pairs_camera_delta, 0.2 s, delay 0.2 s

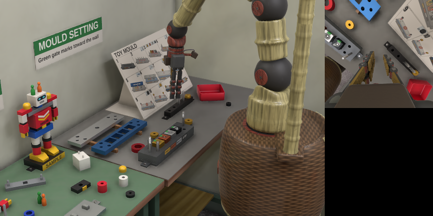R 48 -66 2260, -4 92 40, -27 -40 88, 27. Base. Camera 1017, 0 -91 -42

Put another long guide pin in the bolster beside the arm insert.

position x=+19 y=-36 z=+91 rotation rx=+0.8 ry=+4.8 rz=+0.2 | base forward=+0 left=+0 turn_left=+0.0
